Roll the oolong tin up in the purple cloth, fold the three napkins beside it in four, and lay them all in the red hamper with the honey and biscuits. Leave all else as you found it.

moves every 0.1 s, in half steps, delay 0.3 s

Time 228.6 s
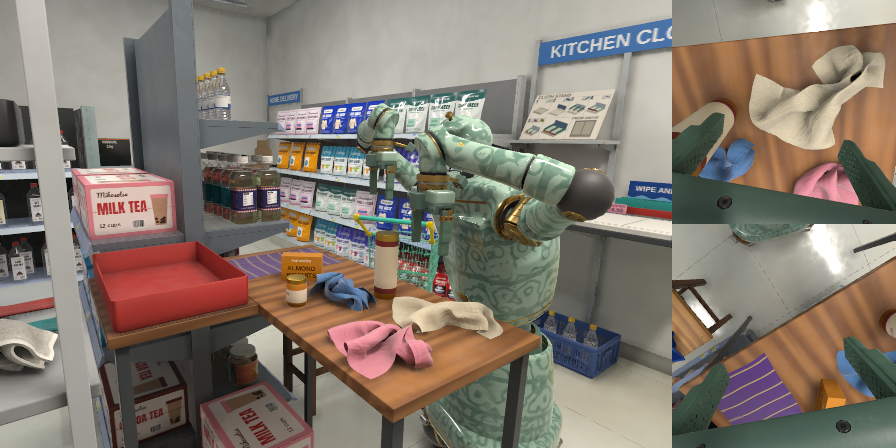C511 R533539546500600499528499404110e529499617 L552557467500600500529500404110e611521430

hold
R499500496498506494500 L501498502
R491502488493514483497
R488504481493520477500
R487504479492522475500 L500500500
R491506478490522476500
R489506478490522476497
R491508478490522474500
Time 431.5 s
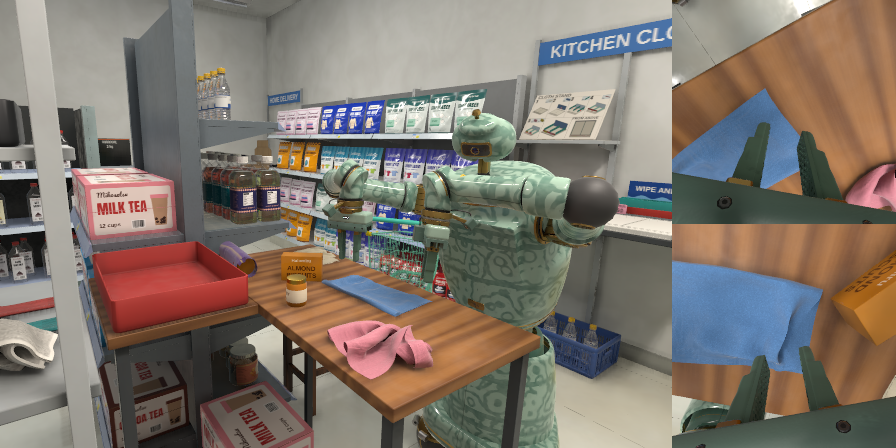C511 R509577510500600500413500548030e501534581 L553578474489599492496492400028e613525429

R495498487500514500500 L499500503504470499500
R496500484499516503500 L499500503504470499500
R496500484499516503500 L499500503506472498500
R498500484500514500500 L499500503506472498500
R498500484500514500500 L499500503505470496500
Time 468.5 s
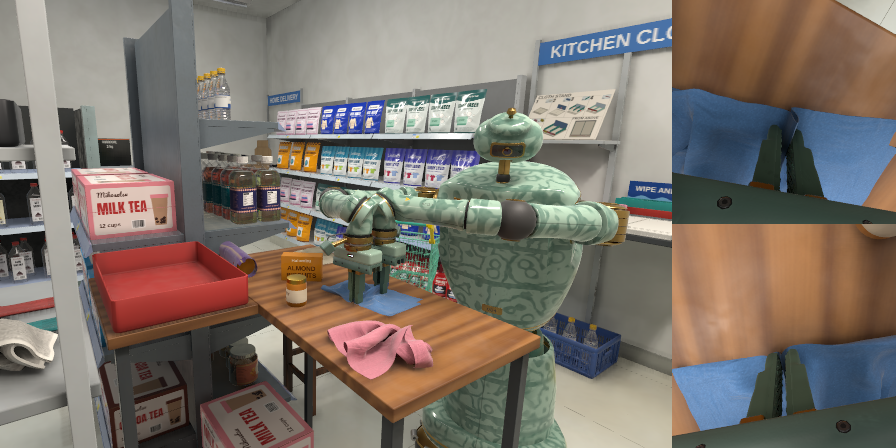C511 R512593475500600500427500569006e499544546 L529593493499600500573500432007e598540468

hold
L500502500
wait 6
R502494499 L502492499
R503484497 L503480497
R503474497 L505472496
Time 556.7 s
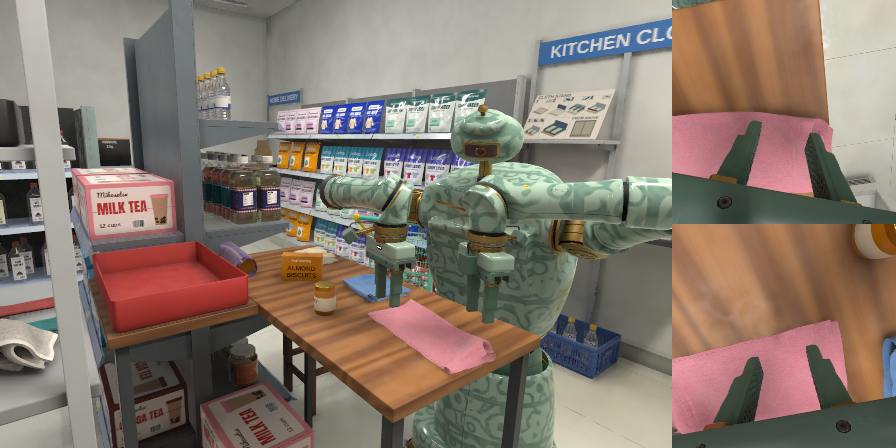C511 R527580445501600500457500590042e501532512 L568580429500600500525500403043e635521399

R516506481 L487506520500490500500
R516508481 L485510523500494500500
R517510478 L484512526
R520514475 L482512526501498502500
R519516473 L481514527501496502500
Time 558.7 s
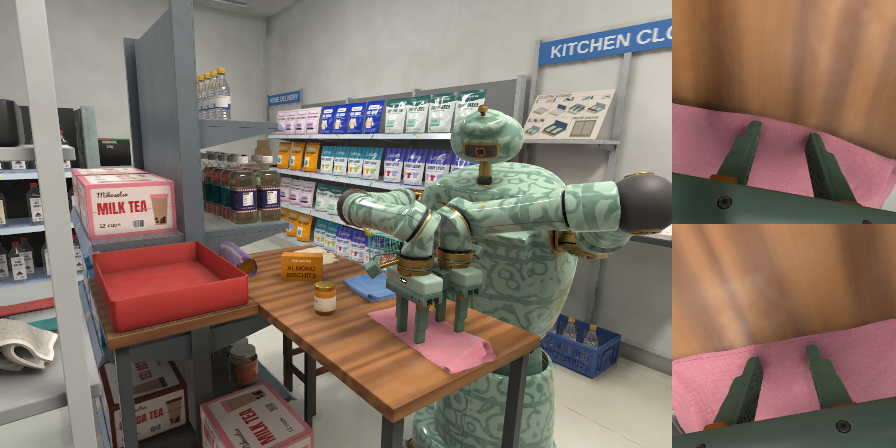C511 R537592431500600500452500588042e512540499 L559593444500600500548500412043e617521403

hold
R500506500500500500496 L500504500500500500495
hold
hold
hold
R500506500502500499494 L500504500499500498495
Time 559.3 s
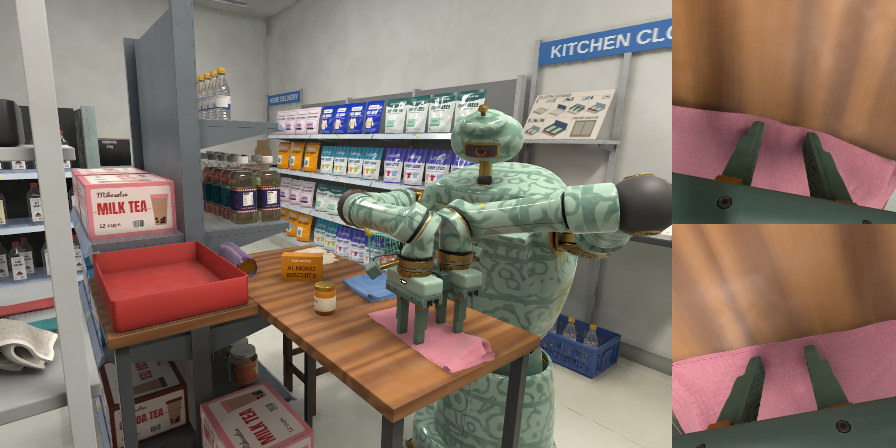C511 R537592431500600500452500588039e513540499 L559593444499600500548500412038e617522403

hold
hold
R501506502500500500495 L502506499500500500495
hold
R500506500500500500494 L502506499500500500494
hold
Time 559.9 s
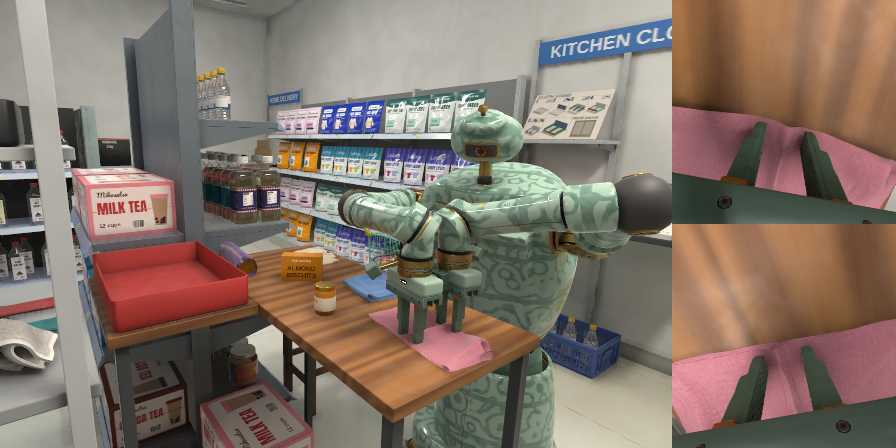C511 R537592431500600500452500588029e513540499 L559593444500600500548500412029e617522403

R500506500500500500497 L502504499499500498497
hold
hold
R500506500502500499496 L502506499500498500496
hold
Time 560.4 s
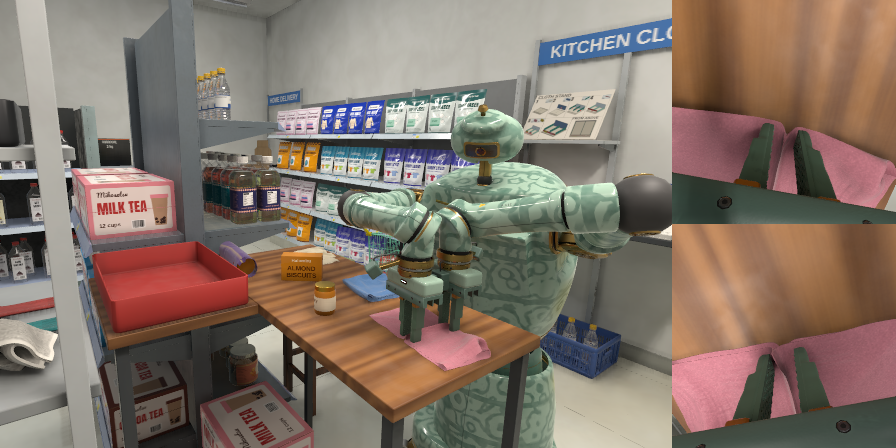C511 R537592431500600499452500588021e513540499 L559593444500600500547500412021e617522403

R501506502500500500496 L502506499499500498496
hold
hold
R500506500502500499494 L502506499500500500494
hold
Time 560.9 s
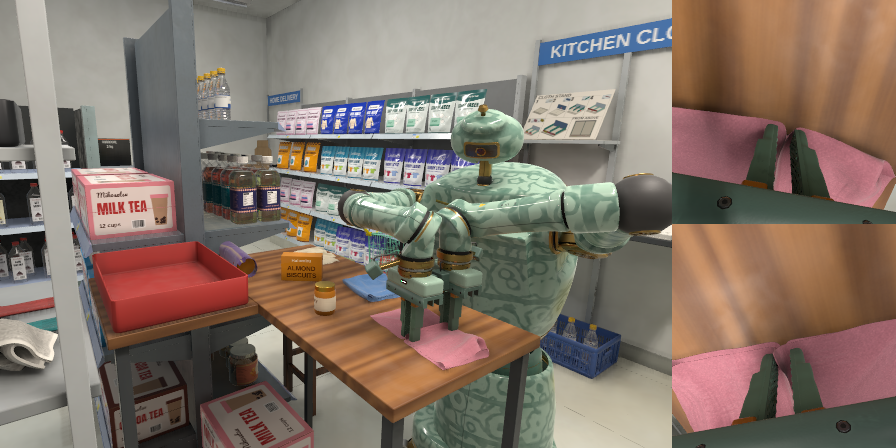C511 R537592431499600499452500588014e513540499 L559593444500600500548500412014e617522403

hold
hold
L502504499501500497495
hold
hold
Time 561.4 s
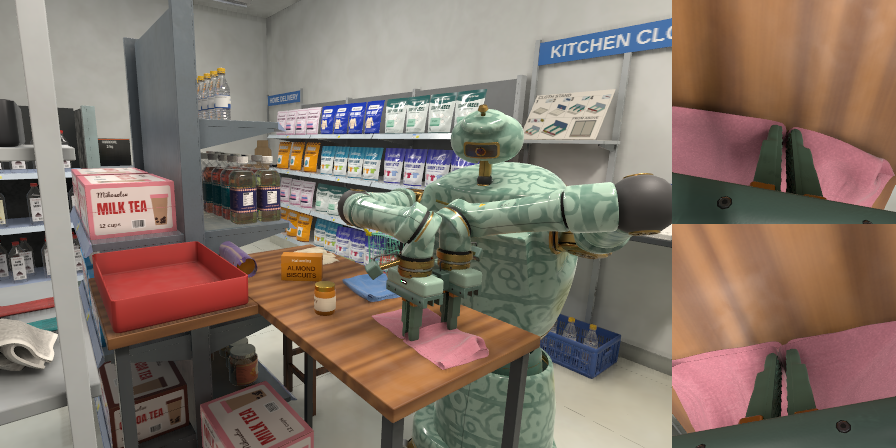C511 R537592431500600500452500588007e513540499 L559593444499600500548500412006e617522403

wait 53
R498494501 L500492500
R498482501 L500480500
R501472502500500500495 L500472500
R501468502 L503468501
R501468502 L503470501
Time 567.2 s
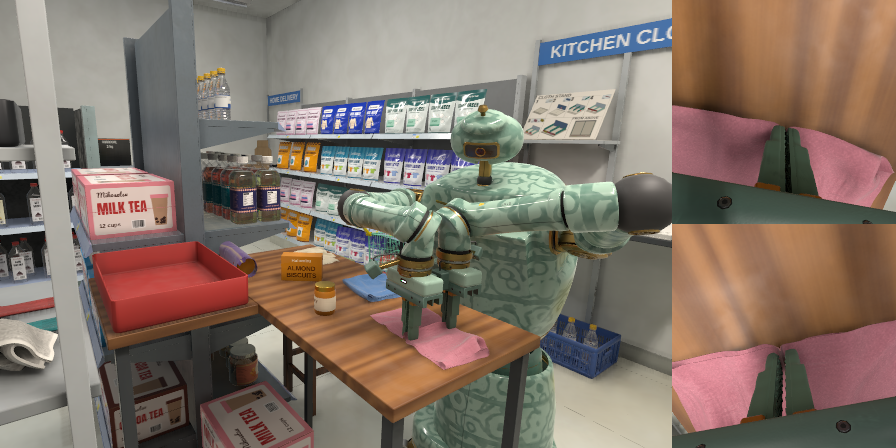C511 R537592431500600500452500588005e513540499 L559592444500600500548500412002e617522403

R501472502 L500472500
R501482502 L500482500
hold
hold
L501500502
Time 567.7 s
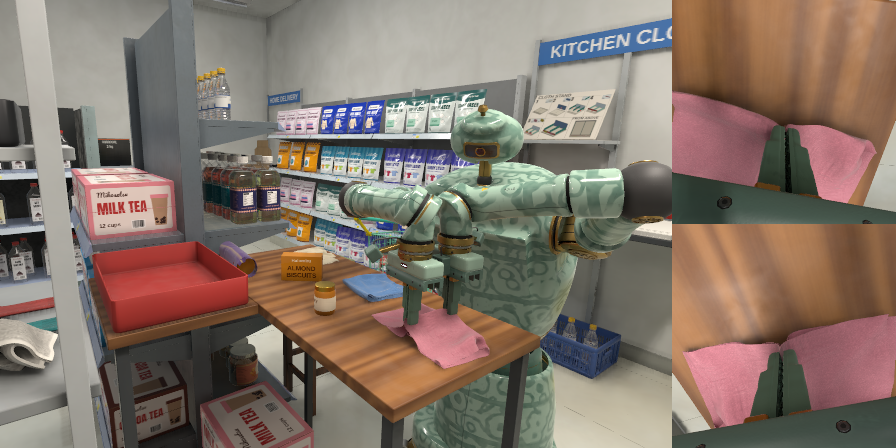C511 R537584431500600500452500588002e513535499 L559584444500600500547500412002e619517404

hold
R502490499 L501490502
R500478500 L501476502
R501468502 L501468502
R501464502 L503466501
R500474500 L500474500
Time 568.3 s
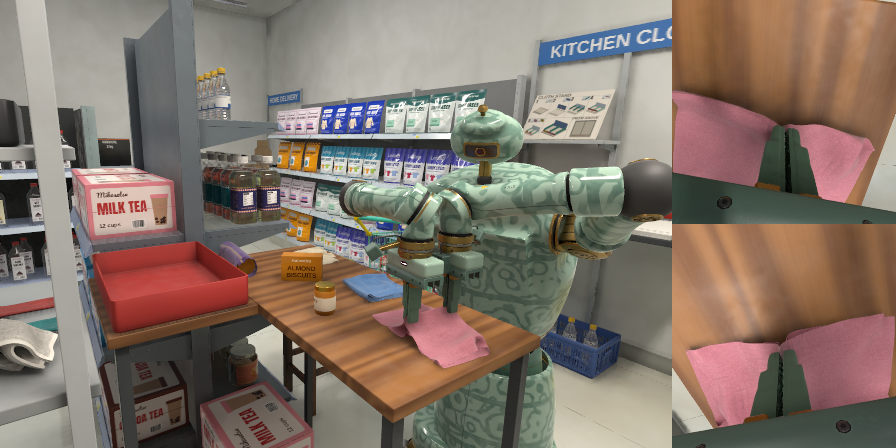C511 R537583431500600500452500588002e514534499 L559584444500600500548500412002e619516404

L500488500
R501498502
hold
hold
R500516500 L501516502
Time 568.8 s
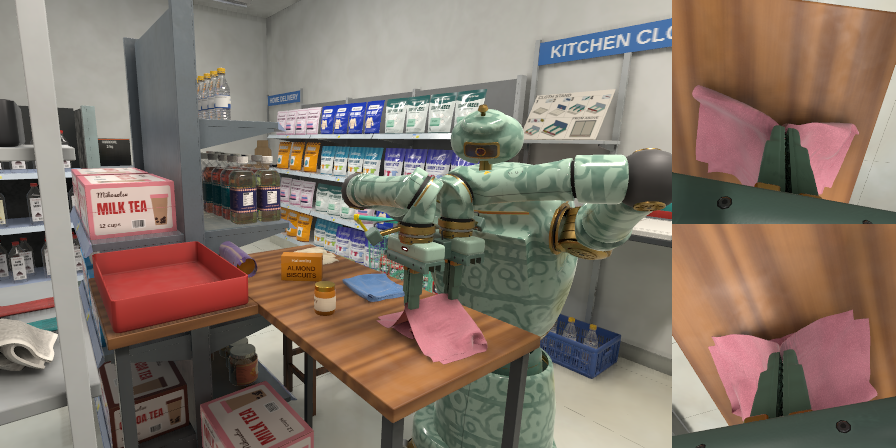C511 R537577431500600500452500588002e515530499 L559577444500600500548500412002e620512406

R500534500 L501534502
R500540500 L500540500
R503536501 L502536499
R503528501 L503530501
R501526502 L501528502
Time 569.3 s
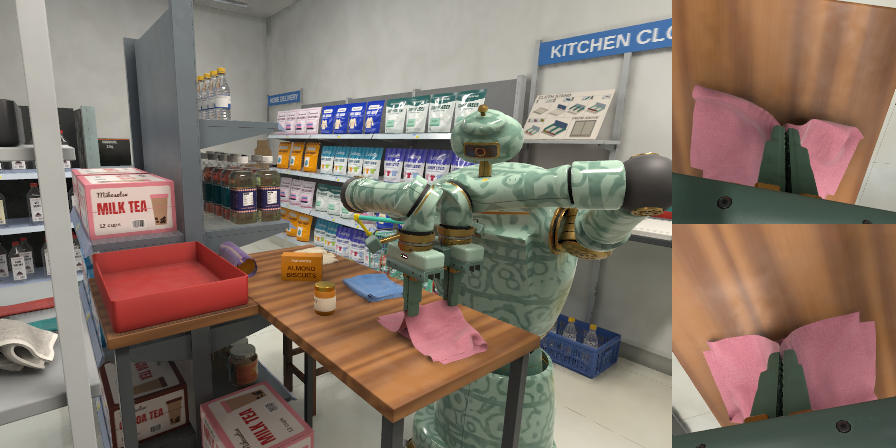C511 R537581431500600500452500588002e514532499 L559582444501600500548500412002e620514405

R501524502 L500524500
R501522502 L501520502
R500518500 L501518502
R500516500 L501518502
R503512501 L502514499
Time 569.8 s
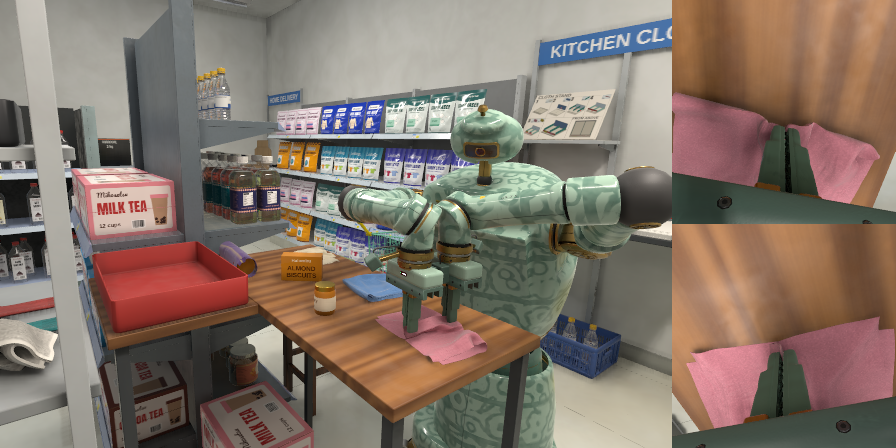C511 R537589431500600500452500588002e513537499 L559590444500600500548500412002e618519403

R503508501500500500510 L502508499500500500510
R501506502500500500508 L503504501500500500508
R500506500500500500508 L501502502500500500508
hold
hold
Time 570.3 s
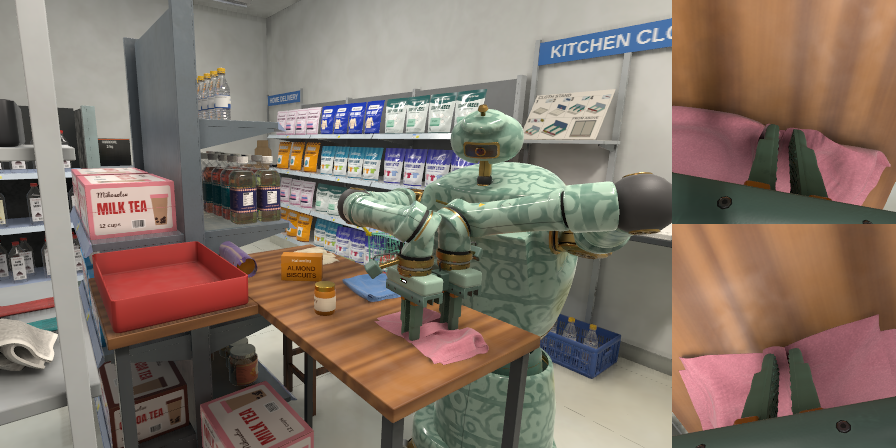C511 R537592431500600500452500588011e513539499 L559593444500600500548500412011e617521403

hold
R500506500500500500508 L500502500500500500508
hold
R499506498500500500508 L501504502500500500508
hold
R499504498501500502508 L503502501502500499509
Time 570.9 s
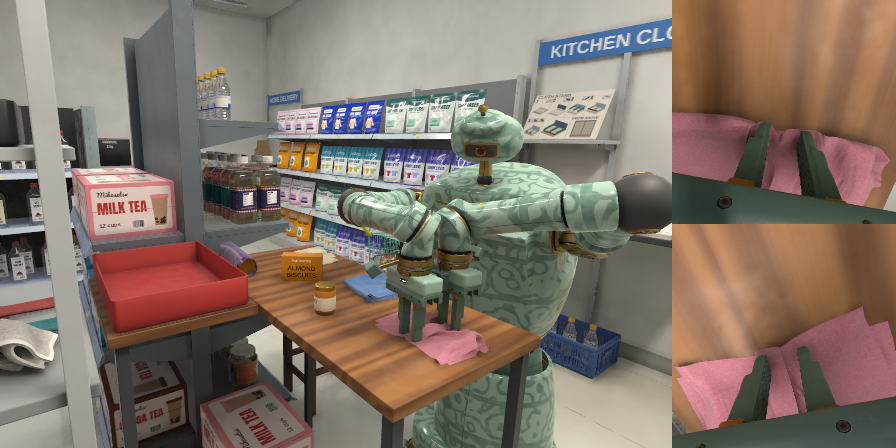C511 R537592431500600500452500588027e512539499 L559593444500600500548500412026e617521403

hold
R500504500500500500508 L501502502499500498508
hold
R500504500
R500504500501500502500
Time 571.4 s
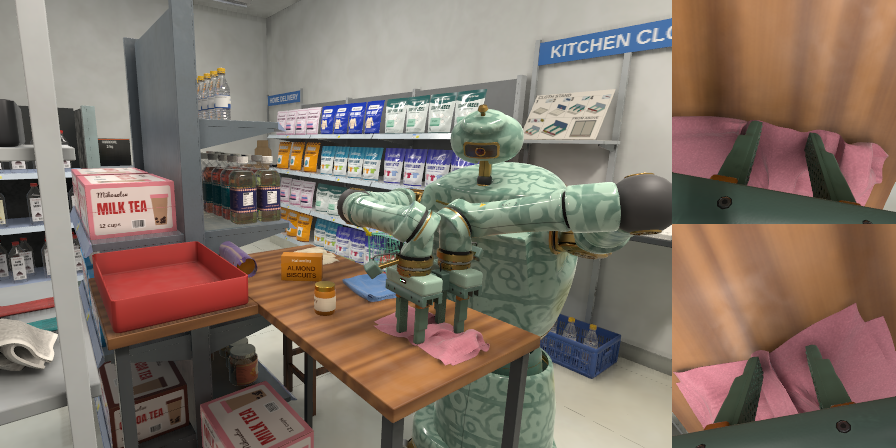C511 R537592431500600500452500588042e513539499 L559593444499600500548501412042e618522403

hold
hold
R500482500 L501482502
R500462500 L501460502
R503452501 L501452502500500500500
R501460504500502500505 L504458500500502500505
